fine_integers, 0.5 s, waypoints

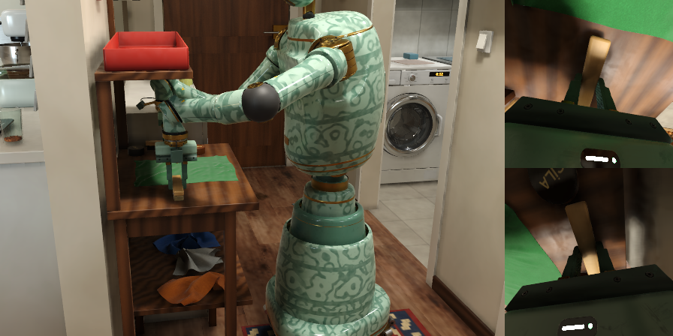R 543 -222 814, 1 1 -100, -2 -100 -1, 27. L 523 218 811, 0 -1 -100, -100 -1 0, 27. Base. Camera 567 1635 1324, -17 -93 -31, -98 18 0
54274,-22234,81409,-31289,297,-91,2709,52323,21836,81122,22268,-22132,120,2702,0,0,0

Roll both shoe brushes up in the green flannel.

54277,-22212,83130,-31276,294,-66,1748,52298,21858,82088,22265,-22154,126,1704,27,5,-1
